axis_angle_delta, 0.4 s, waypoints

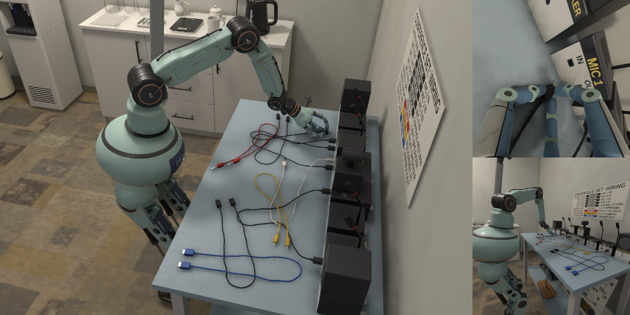R 595 343 18, 81 14 -58, 43 -80 41, 16, tips 0 -18 144, 12 7 143, -13 8 144. Base. Camera 596 -1158 1027, -20 76 -62, 97 25 0

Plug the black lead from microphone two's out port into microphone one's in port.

position: -0.1 0.0 -0.5; rotation: 0.53 0.84 0.02 0.4; gripper: 0.0; thumb: 0.0 0.9 -0.3; index: -1.2 -0.7 -0.7; middle: 1.3 -0.9 -0.8
base: 0.0 0.0 0.0
